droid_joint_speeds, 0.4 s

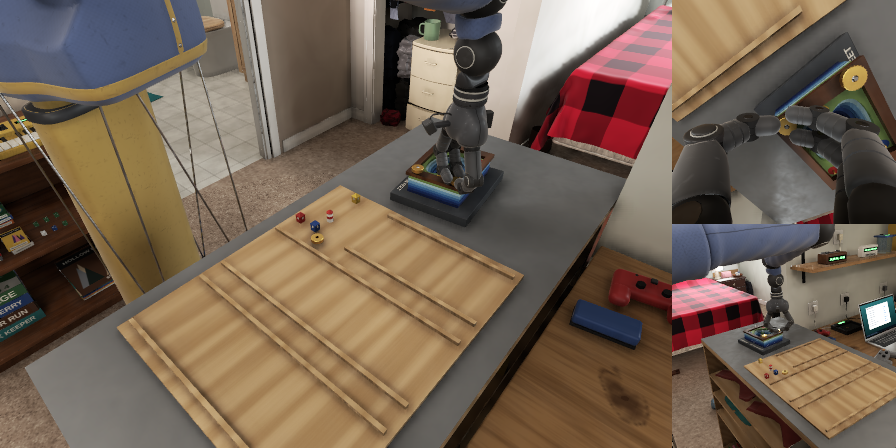R joints 93 11 -111 79 -70 7 32, 848 36 938, 0 1 -100, -59 81 0, 8, tips 0 -16 158, 15 11 158, -15 18 160. Torso joints 807. Camera 953 -728 1438, -35 69 -63, 91 42 -4

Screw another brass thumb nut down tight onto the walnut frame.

[0.03, -0.01, -0.04, 0.02, 0.02, 0.01, 1.00, 1.00, 0.000, 0.000, 0.000, 0.000, 0.000, 0.005, 0.000, -0.003, -0.001, -0.007]
